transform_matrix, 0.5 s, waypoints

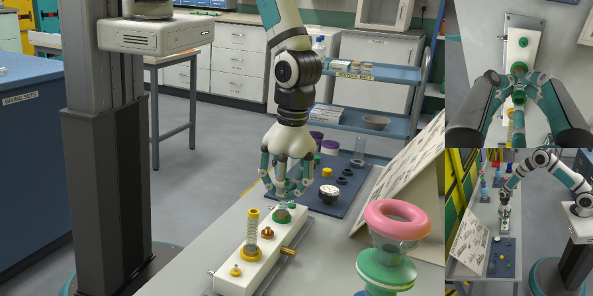R 544 -274 104, 0 0 -100, 60 -80 -1, 18, tips 0 -16 146, 17 -5 146, 10 15 146, -10 14 146, -15 -5 147. Base. Camera 720 -1065 515, -35 86 -38, 92 39 4
matrix: 0.797 0.604 -0.004 0.544 0.604 -0.797 0.004 -0.274 -0.001 -0.005 -1.000 0.104; gripper: 0.018; thumb: 0.000 -0.016 0.146; index: 0.017 -0.005 0.146; middle: 0.010 0.015 0.146; ring: -0.010 0.014 0.146; little: -0.015 -0.005 0.147
base: 0.000 0.000 0.000

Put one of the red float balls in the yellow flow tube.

matrix: 0.797 0.604 -0.004 0.544 0.604 -0.797 0.004 -0.275 0.000 -0.006 -1.000 0.104; gripper: 0.028; thumb: 0.000 -0.022 0.146; index: 0.021 -0.007 0.147; middle: 0.013 0.019 0.146; ring: -0.013 0.018 0.146; little: -0.021 -0.007 0.146
